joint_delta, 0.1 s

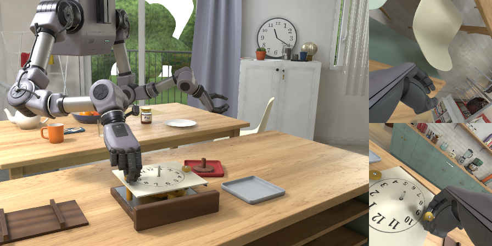R joints 4 40 95 15 -70 46, 487 -558 944, 0 1 -100, 77 -64 0, 17, tips 16 31 124, 22 63 125, 5 63 125, -12 41 59, -27 39 53. L joints 4 4 111 154 69 34, 557 309 999, 84 55 4, -3 -2 100, 17, tips 15 -31 124, 22 -62 125, 5 -63 125, -12 -63 121, -32 -64 109. Torso joints 536. Base. Camera 891 -1374 1301, -29 93 -23, 95 31 2

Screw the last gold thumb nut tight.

R588404434316349691485t502519493i499489497m500488495r500501499l500501498 L500498500499499500499t500500500i500500500m500499500r500500500l500501499
